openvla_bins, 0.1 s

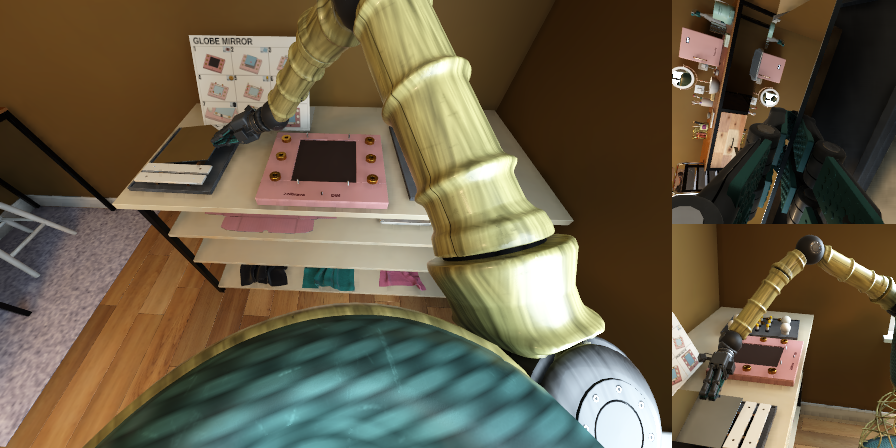R -400 -293 821, -92 19 35, 39 58 71, 8. Base. Head -19 52. Camera 521, 0 -61 -79

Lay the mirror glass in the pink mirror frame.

126 121 120 128 127 129 0 128 128 128 128 128
